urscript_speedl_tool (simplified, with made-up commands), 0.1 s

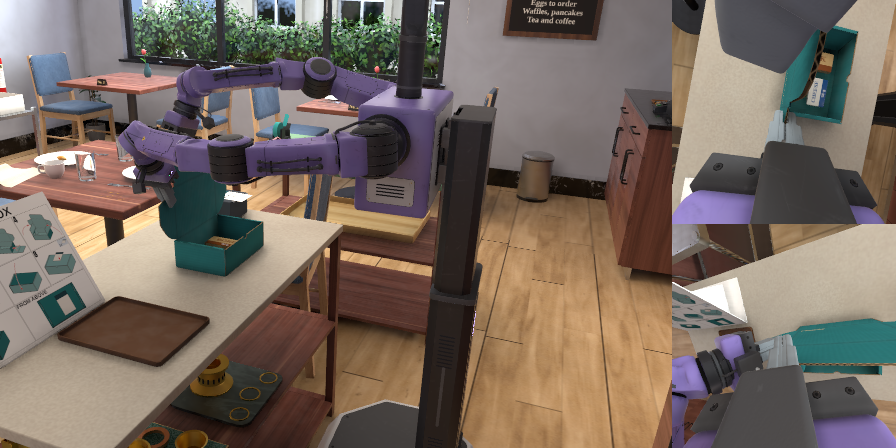R -434 420 1536, -35 92 -16, 31 28 91, 0. L -427 521 1482, 16 88 45, 95 -1 -33, 6. Base. Camera 722, 1 36 93, 100 -3 0

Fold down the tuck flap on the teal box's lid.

right: speedl(in_tool([-0.016, 0.005, -0.003, 0.00, 0.00, 0.00]), a=5)
right: rq_move(241)
left: speedl(in_tool([0.000, 0.000, 0.000, 0.00, 0.00, 0.00]), a=5)
left: rq_move(255)
set_base([0.000, 0.000, 0.00])
